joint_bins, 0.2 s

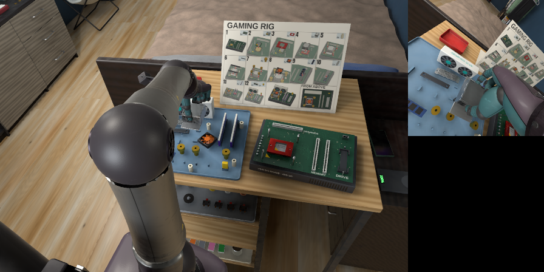R joints 26 4 43 110 -18 32 25, 502 111 162, 0 1 -100, 100 6 0, 34, tips 15 13 125, 16 80 125, 6 45 62, -10 42 56, -22 42 51. Torso joints 561. Base. Camera -109 -193 774, 62 28 -73, 33 -94 -8

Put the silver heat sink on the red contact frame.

146 123 116 128 162 129 78 50 128 128 128 128 128 128 128 128 128 128 128 128 128 128 128 128 128 128 128
